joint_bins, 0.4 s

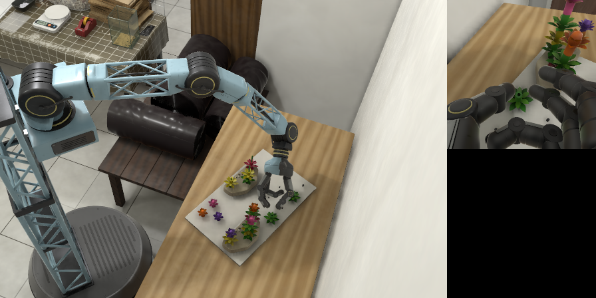R joints 18 84 -2 57 125 -76 51, 698 -467 941, -52 -68 -52, -79 61 -1, 19, tips 0 -22 176, 30 32 178, 0 21 179, -30 -25 119. Torso joints 757. Base. Camera 29 -1176 2470, 32 53 -79, 88 -47 4

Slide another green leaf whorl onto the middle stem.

131 141 130 107 133 117 123 33 128 128 128 128 128 128 128 128 128 128 128 128 128 128 128 128
